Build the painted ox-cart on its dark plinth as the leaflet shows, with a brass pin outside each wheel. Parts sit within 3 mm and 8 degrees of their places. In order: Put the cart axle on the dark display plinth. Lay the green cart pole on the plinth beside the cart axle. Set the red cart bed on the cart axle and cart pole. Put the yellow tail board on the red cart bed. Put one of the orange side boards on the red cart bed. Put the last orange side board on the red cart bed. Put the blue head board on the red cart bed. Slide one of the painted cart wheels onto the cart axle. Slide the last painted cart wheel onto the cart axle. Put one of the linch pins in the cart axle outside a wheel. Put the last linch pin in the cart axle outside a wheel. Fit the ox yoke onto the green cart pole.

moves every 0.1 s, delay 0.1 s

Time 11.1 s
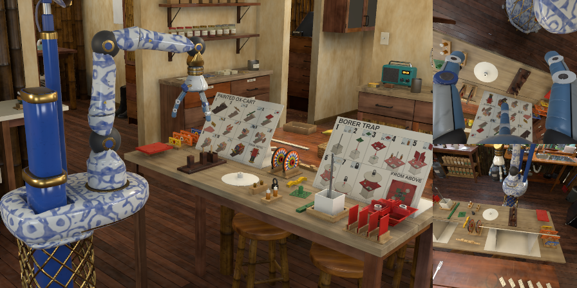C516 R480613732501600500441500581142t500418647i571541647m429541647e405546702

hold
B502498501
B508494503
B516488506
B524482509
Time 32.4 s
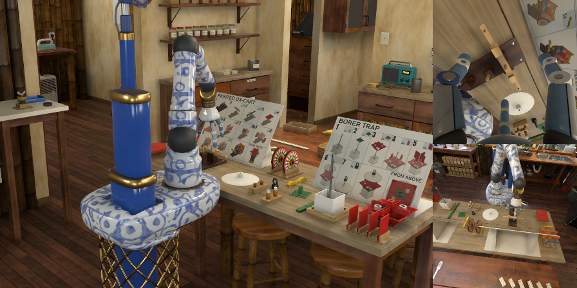C516 R494658806506599508597496474137t500424649i566538649m434538649e471552736

hold
hold
hold
R500493500t500511500i496497500m505498500
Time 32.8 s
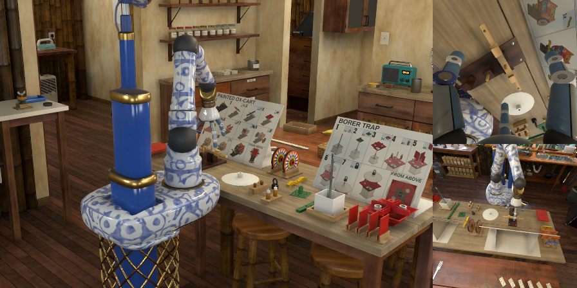C516 R494658806506599508597496474142t500418646i571541647m429541647e471552736

R502486499500499500500t500513501i491495500m510495500
R507477493500495499500t500511500i491495500m510495500
R515472485499490499500t500507499i491495499m509495499
R527476472498481499500t500505499i492495499m509495499
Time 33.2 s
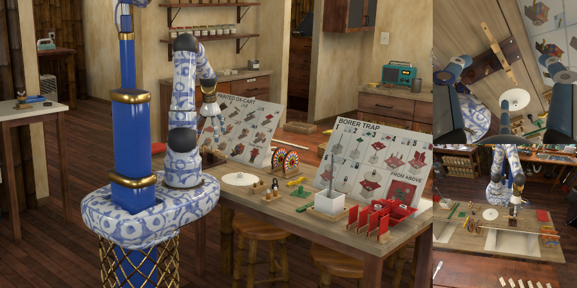C516 R496650804507599509598495479124t500431647i561535647m440535647e472550732

R537485463497474499500t500505500i491495500m509494500
R543492457497470499500t500505500i490494500m510494500
R544498455497468498500t500507500i490494500m511494500
R544502455497468498500t500507500i490495500m510494500
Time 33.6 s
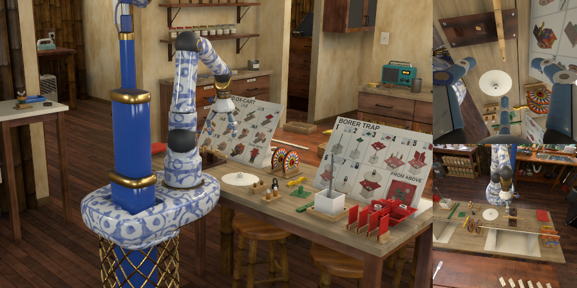C516 R512645788505600508598494518101t500438647i550529647m451528647e474547720

R544504456496468498500t500508500i490494500m510494498
R546505454496468499500t500508500i490494496m510494494
R546505454497468499500t500508500i490494492m510494491
R545505455497468499500t500508500i489494487m511494488
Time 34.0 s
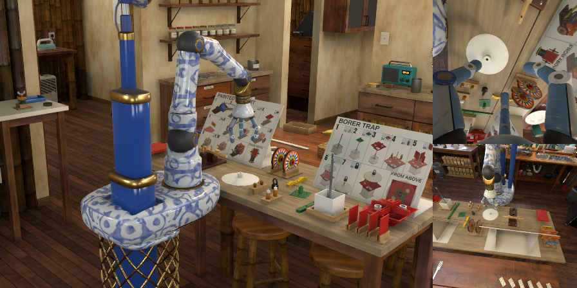C516 R531646768503600506578494562074t500448646i537521645m465520643e476547715

R545505455497468498500t500511495i491495489m504498494
R546505455497468498500t500512491i496498494m503498495
R546505454498468499500t500511489i498499498m502499498
R545505455498468499500t500510493m502499498e522507515
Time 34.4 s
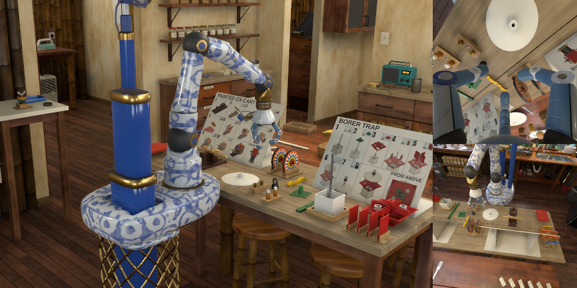C516 R549648749502600505541495591051t500462640i527516633m472516633e481547716

R545505455498468499500t500505501i495497498m505497498
R546505455497468499500t500498501i499500500m501500500
R545505455498468499500t500500497
R545507454498468499500t500501496i501500500m499500500
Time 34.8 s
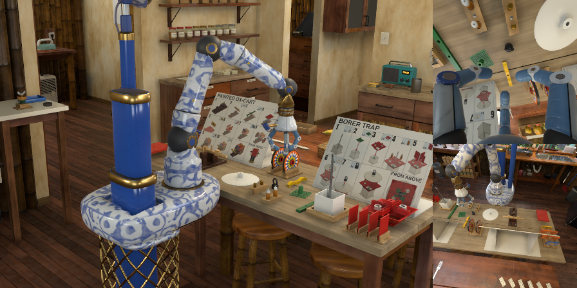C516 R568650729501600503494497600044t500467637i525514632m475515632e493551722

R545509455498469499500t500503498i497498498m504497498
R544514456498469499500t500500499i501500500m499500500
R542520459499470499500t500501499i499499500m501499500
R535529465499475499500i502501501m498502501
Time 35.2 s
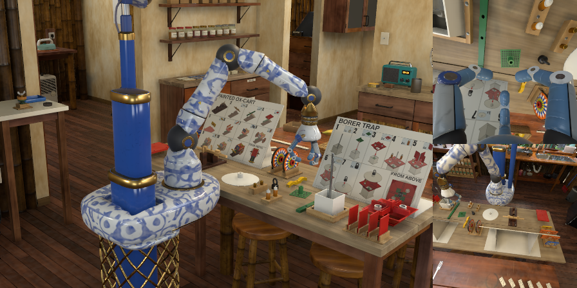C516 R586655710499600501450499587042t500469633i524514632m476514631e511558720

R527536472499481499500m498501501
R516537484499489499500
R508533493500495499500e517515501
R502524499
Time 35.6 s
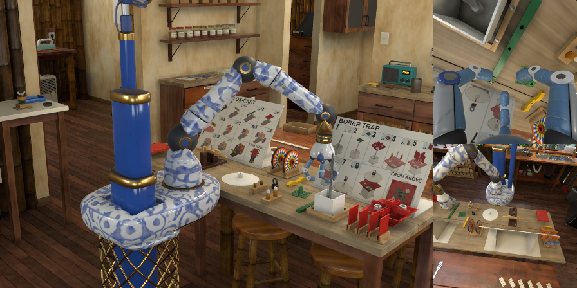C516 R596669700499600500431499572044t500470633i526515632m474515632e525568716

R500515500
R500507500
hold
hold
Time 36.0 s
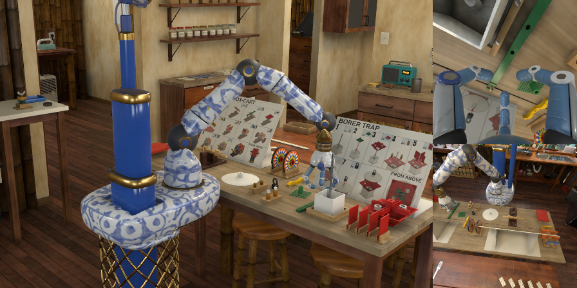C516 R596675700500600500430500572044t500470633i526515632m474515632e528571716

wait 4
R499504500
R498510499
R497516499
R497520499
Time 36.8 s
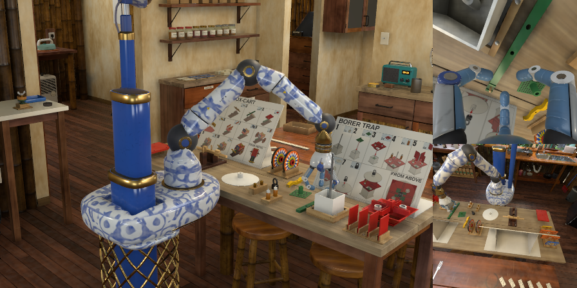C516 R596677700500600500430500572044t500470633i526515632m474515632e529572716

R498520500
R500517500
R500513500
R500509500
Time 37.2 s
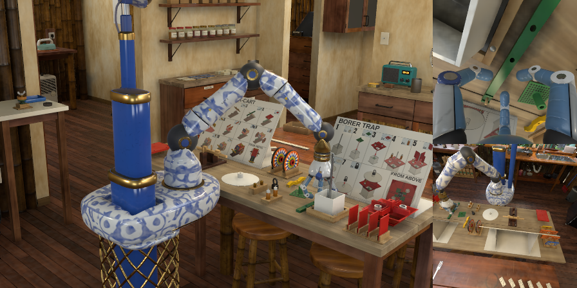C516 R595685699500600500430500572044t500470633i526515632m474515632e532575716

hold
hold
hold
hold
hold
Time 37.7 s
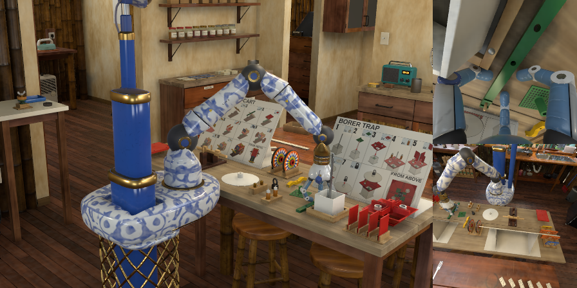C516 R595687699500600500430500572044t500470633i526515632m474515632e533576716

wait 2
R498500501500498500500t500502500i499500500m502499500
R497500502500496500500t500504499i497499499m503498499
R494500504500494500500t500503500i499499501m502499500
R492500505500492500500t500501500i499499500m501499500
R491500506500491500500t500503498i496497498m505498498
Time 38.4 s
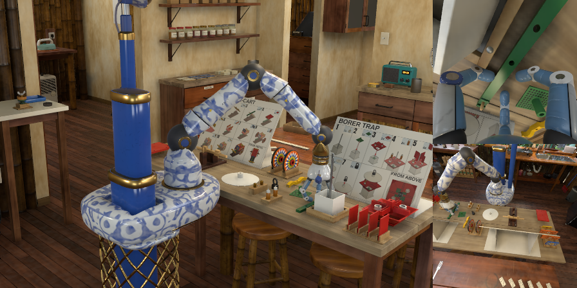C516 R594687700500600500427500568039t500473632i524514632m476514632e532575716

R491500506500491500500t500506497i492495496m508495496
R491500506500492500500t500507497i491495496m509495496
R492500505500492500500
R493500500500495500500t500496503i505503504m495503504
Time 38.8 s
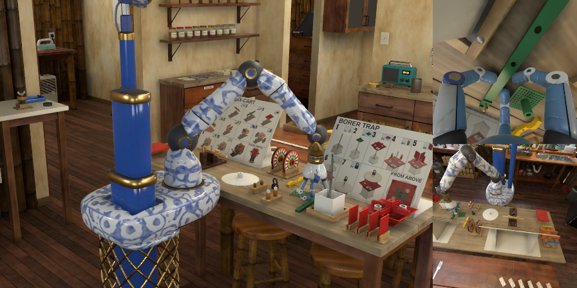C516 R590687703500600500418500558025t500478630i518510629m483510629e529572716

R494500494500498500500t500495504i507504505m492504505e497496491
R495500491t500495503i508504504e498497488
R496500491t500498501i503501501m497502501e499497489
R497500493e499498491
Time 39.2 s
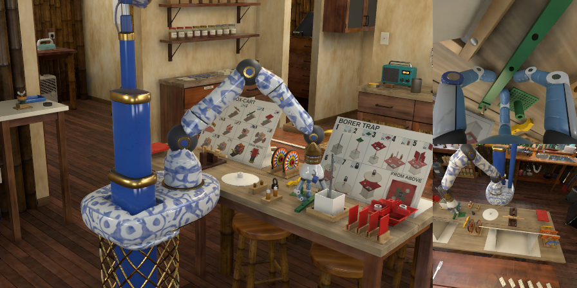C516 R587687701501600500416501554035t500474633i522513633m478513633e528570713

R498500494t500501499i499499499m501500499e499498493
Re500499496
Ri499500500
hold
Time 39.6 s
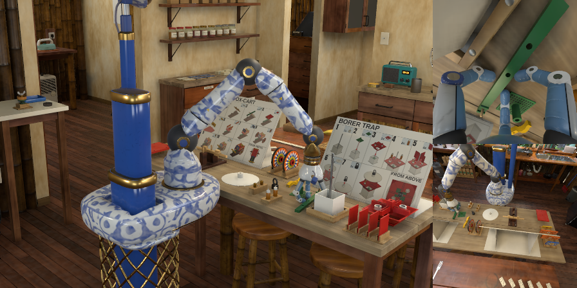C516 R586687699500600500416500554036t500474632i523513633m478513633e528570710

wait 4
R498501499500501501500t500504500i495497499m504497500
R497502499i495497500
Rt500504500m504497500
R499500500500501500500t500503500i496497500m504498500
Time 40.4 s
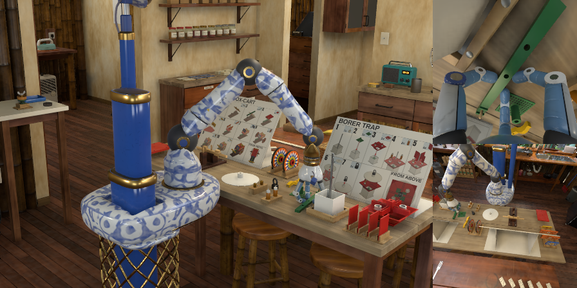C516 R586688699500600500416500555028t500478632i518511633m481511632e528570710

Rt500498500i496497500m504498500
Rt500499500i499499500m501499500
Rt500502499i498499498m502498498
Rt500505498i497498497m503497497
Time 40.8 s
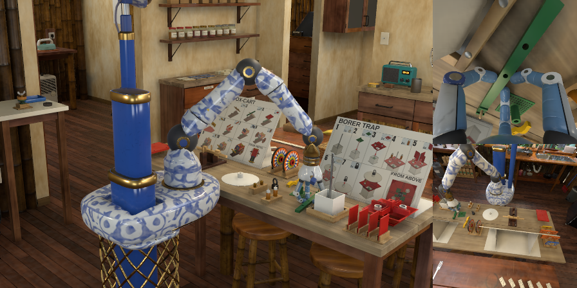C516 R586688699500600500417500555024t500477633i516509633m484510633e528570710

hold
Rt500505498i496497498m504497498
hold
Ri498496499m502497499
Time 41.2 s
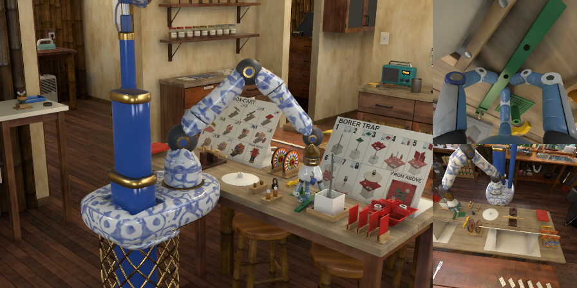C516 R586688699500600500417500555020t500479632i514509631m486509631e528570710

Rm501496499
hold
hold
R500494500
R501487501500501500500
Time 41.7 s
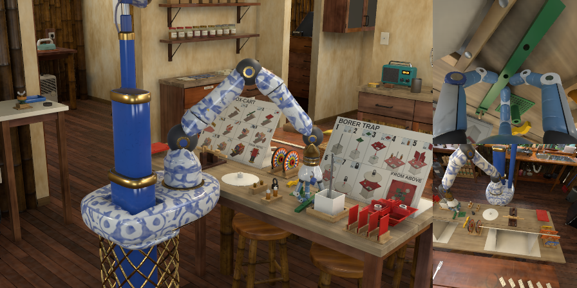C516 R586688699500600500417500555020t500479632i513509632m486509631e528570710

R506477506500506500500
R511470512500512500500i500495499m500496499
R512465517500517500500
R507464521500521500500
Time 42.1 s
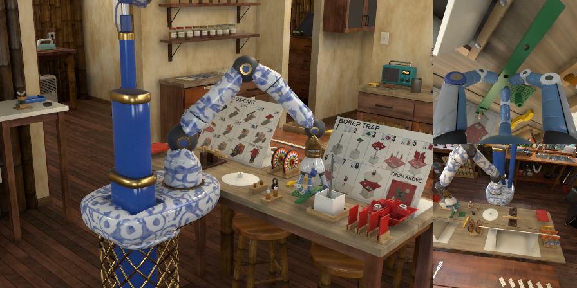C516 R588679701500600500422500563020t500479632i513509632m486509632e525567712

R495469529500527500500
R482476536500532500500
R470483540500535501500
R463488541500536501500
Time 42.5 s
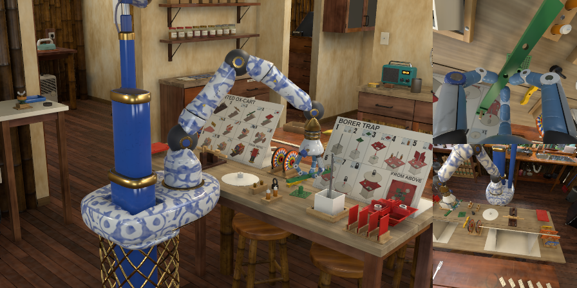C516 R586666713501600500451500587020t500479632i514509632m486509632e517562719

R459492541500536500500
R456495543500537501500
R455496543500537501500
R456497542500536501500
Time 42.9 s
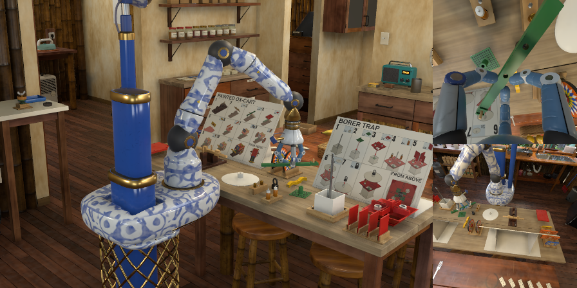C516 R570662731501600500504500600020t500479632i514509632m486509632e502555725

R455497541501536500500
R454497542501536501500
R455496542500536501500
R455497542500536501500
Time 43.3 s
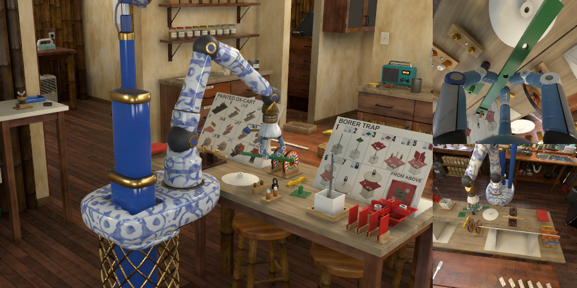C516 R551661750501600501554499584020t500479632i514509632m486509632e489551726

R455497542501536500500
R454497542501537500500
R455497542501537501500e483500507
R455497542501536501500
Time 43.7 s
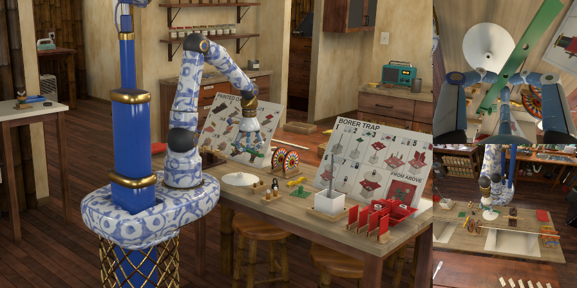C516 R531660768502600500590498544020t500479632i514509632m486509632e480549726

R455497542501536501500
R455497540501536501500
R454499538501536500500
R455501534501536500500t500505496m500496499
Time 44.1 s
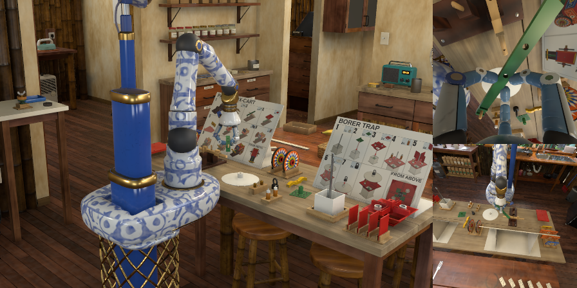C516 R512658786501600501600499491020t500479632i514509632m486509632e473550731

R457503526501534501500
R459505518501531501500
R466508506501525500500
R473510496501519500500
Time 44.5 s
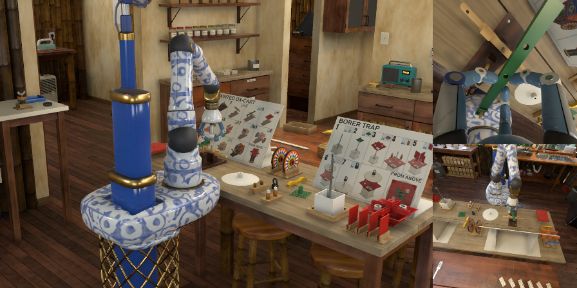C516 R494659798501600501583499445020t500478632i514508632m486508632e467551735

R482508491501512500500
R490505492500506501500
R496502496500503501500t500504499i497498497m503498498
hold
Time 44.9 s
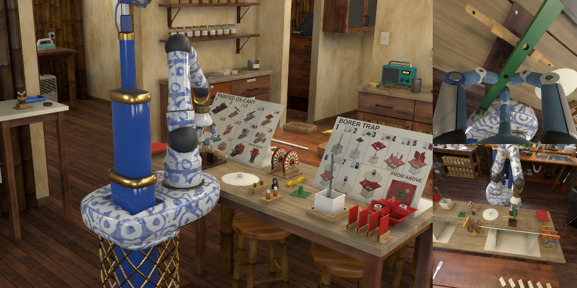C516 R485663796501600501570500429020t500478632i514508632m486508632e464551734

hold
hold
hold
hold
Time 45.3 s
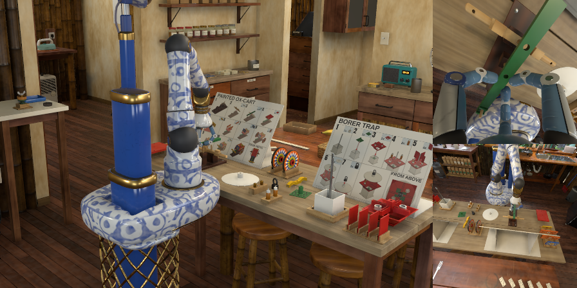C516 R485663796501600501570500428019t500479632i512509631m487509631e464551734

hold
R500501500
R500502500499500500500
R500503499
R500505500499499500500
R500506500498499501500
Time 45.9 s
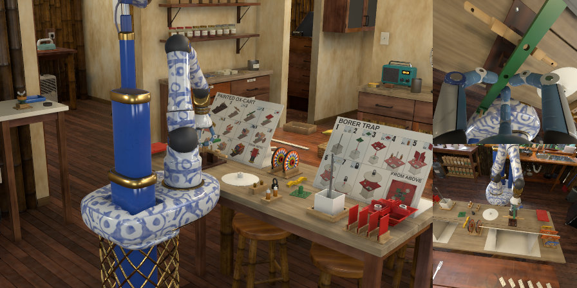C516 R485664795501600500570499428019t500479632i512509631m487509631e464551735

R500506500
R501505500
R500505500
R500505500
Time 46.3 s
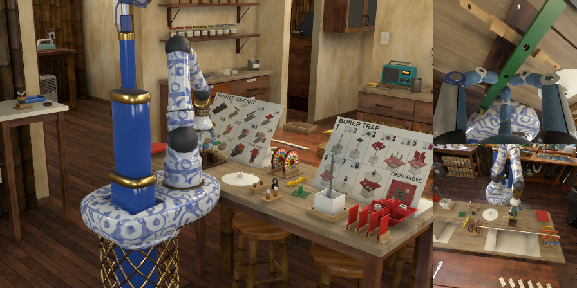C516 R485667795500600498570499429019t500479632i512509631m487509631e464552737

R500505500
R500505499
R500506500
R500506500
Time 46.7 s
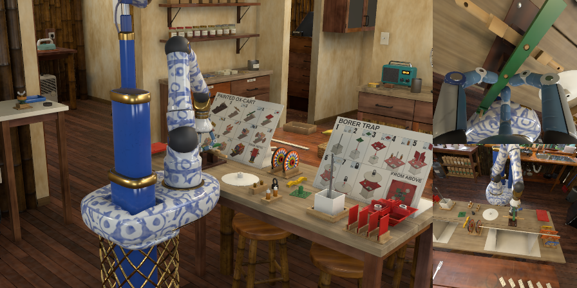C516 R485669795500600498570499429019t500479632i512509631m487509631e464553739

R500505500
R500504499
R500504499
R500503500
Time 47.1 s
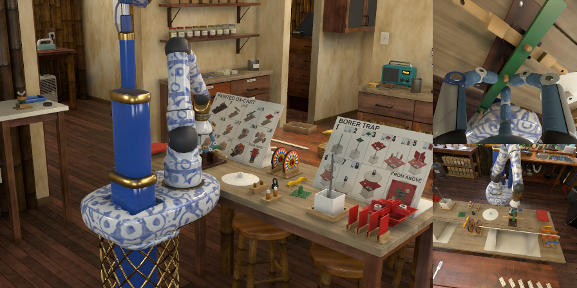C516 R485672795500600498570499429019t500479632i512509631m487509631e463554740

R500502500i499497499m502497498
hold
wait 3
Rt500502499i500498500m501498499
R500499500t500500499i499500500m501500500
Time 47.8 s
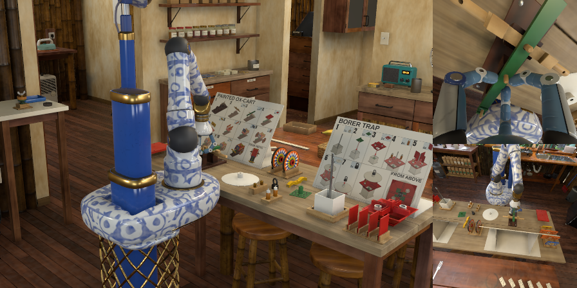C516 R485672795500600499570499429019t500479632i512509631m487509631e463554741

Rt500499500i501501500m499500500
R500499500t500498500i502501500m498501500
R500494500t500498500i503501500m497501500
R501488500t500497500i503501500m497501500
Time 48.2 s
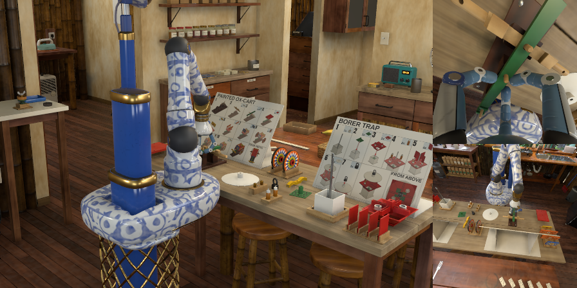C516 R485672795500600498570499429022t500477632i514510631m486510631e463554741

R501481500t500492501i509505501m491505501
R500477500t500494500i510505501m490505501
R499481500i509504501
R500487500
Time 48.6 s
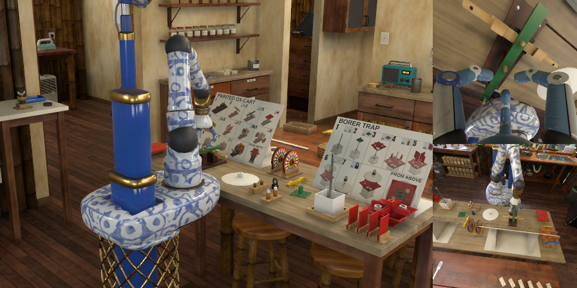C516 R485664795500600499570499429040t500470632i522514632m477514632e464552736

R500494500m498500500
hold
Rm499500500
hold
hold
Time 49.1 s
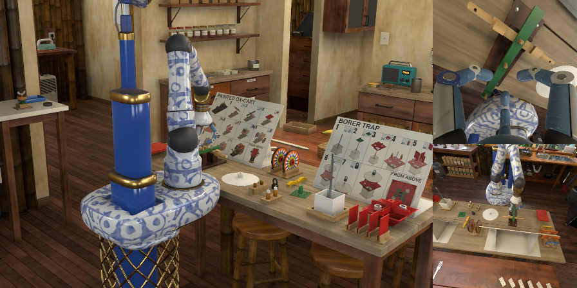C516 R485661795500600499570499429044t500469632i526516632m474515632e465551734

Rt500498502i502501502m498501502
Rt500488510i512506510m488506510
Rt500473515i528515515m472516515
Rt500457512i536520512m464521512
Rt500465505i532518504m469518504
Rt500478499i519511499m481511499
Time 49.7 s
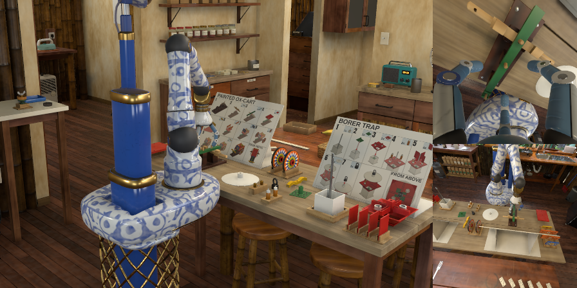C516 R485661795500600498570499429103t500441648i552530648m448530648e465551734

Rt500491498
hold
hold
R500493500500498500500t500503500i499500500m501499500
